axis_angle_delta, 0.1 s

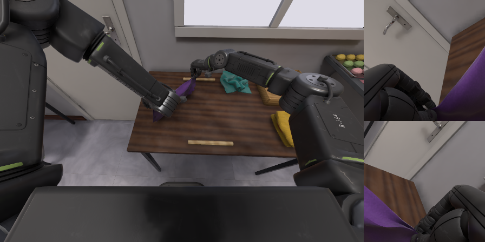R 675 -61 908, 16 18 -97, 65 72 24, 0, tips 13 30 104, 16 43 105, 3 42 105, -10 39 103, -24 40 92. L 472 122 909, 16 18 -97, -80 -55 -23, 0, tips 14 -34 103, 18 -46 106, 3 -44 104, -11 -40 103, -23 -41 92. Base. Head 0 58. Camera 124 0 1335, 53 0 -85, 0 -100 0

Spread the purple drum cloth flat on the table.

right position: -0.2 -0.2 -0.2; thumb: 0.2 1.9 -0.8; index: 0.1 -1.3 -0.5; middle: 0.0 -0.5 -0.3; ring: 0.0 0.1 0.0
left position: 0.0 0.0 0.0; gripper: 0.0; thumb: 0.1 -1.6 -0.7; index: -0.1 1.2 -0.5; middle: 0.0 0.3 -0.2; ring: 0.0 0.0 0.0; little: 0.0 0.0 0.0
base: 0.0 0.0 0.0
head: 0.1 -0.1
